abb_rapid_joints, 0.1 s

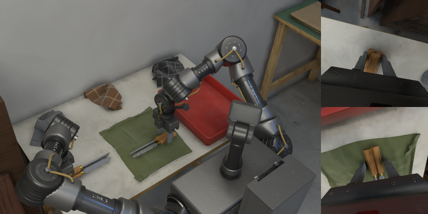R joints 132 7 -112 113 -58 32 108, 429 -49 22, 0 0 -100, -100 2 0, 52. L joints 137 45 -132 109 -74 28 55, 483 376 18, 0 0 -100, 100 -2 0, 40. Torso joints 454. Base. Camera -388 659 1212, 56 -46 -69, -61 -79 3
T_ROB_R: MoveAbsJ [131.9,6.8,-112.0,113.0,-58.0,32.1,108.3], vmax, fine, tool0;
T_ROB_R: g_MoveTo 51.8;
T_ROB_L: MoveAbsJ [137.5,44.6,-132.4,109.1,-73.8,28.0,55.1], vmax, fine, tool0;
T_ROB_L: g_MoveTo 39.8;
Set_torso [454.5];
Set_base [0.0,0.0,0.0];

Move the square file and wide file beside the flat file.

T_ROB_R: MoveAbsJ [133.8,7.2,-111.2,111.9,-59.0,34.8,107.3], vmax, fine, tool0;
T_ROB_L: MoveAbsJ [138.6,44.3,-132.0,108.5,-74.8,29.4,54.6], vmax, fine, tool0;
T_ROB_L: g_MoveTo 33.3;
Set_base [-0.2,0.0,0.0];
